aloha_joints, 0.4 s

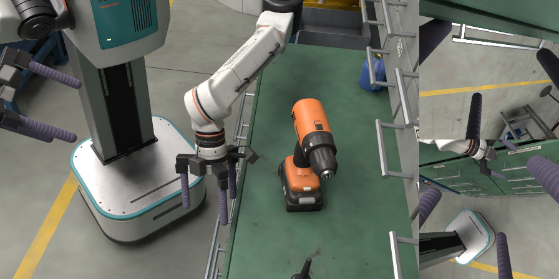R joints 152 74 47 95 -8 -87 136, 583 -332 418, 26 73 -63, 96 -15 23, 116. L joints 91 14 86 82 51 82 122, 706 -96 120, 37 -18 -91, 88 -24 41, 115. Torso joints 601. Camera 1169 -428 919, -58 40 -71, 56 83 0
[1.596, 0.246, 1.507, 1.438, 0.888, 1.430, 2.132, 1.00, 2.655, 1.286, 0.818, 1.662, -0.143, -1.527, 2.375, 1.00, 0.601]

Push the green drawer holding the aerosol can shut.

[1.609, 0.230, 1.503, 1.461, 0.875, 1.448, 2.162, 1.00, 2.654, 1.286, 0.818, 1.662, -0.143, -1.527, 2.374, 1.00, 0.601]
